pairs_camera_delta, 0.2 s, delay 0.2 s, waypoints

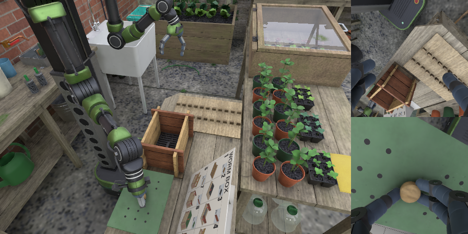R -129 305 804, 3 66 75, -27 -72 64, 19, tips 0 -19 145, 12 17 146, -12 16 146. L -19 -353 1138, -14 90 41, 93 -3 36, 100, tips 0 59 146, 12 -58 147, -12 -58 147. Base. Camera 864, -4 -70 -71

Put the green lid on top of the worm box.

R: position x=-5 y=-81 z=-82 rotation rx=+0.1 ry=-0.1 rz=+0.0 grip=-15 thumb thumb_x=+0 thumb_y=+21 thumb_z=-10 index index_x=+0 index_y=-19 index_z=-8 middle middle_x=+0 middle_y=-16 middle_z=-7 | L: position x=+0 y=+0 z=+0 rotation rx=-0.1 ry=+0.1 rz=+0.1 grip=-1 thumb thumb_x=+0 thumb_y=+0 thumb_z=+0 index index_x=+0 index_y=+0 index_z=+0 middle middle_x=+0 middle_y=+0 middle_z=+0 | base forward=+0 left=+0 turn_left=+0.0
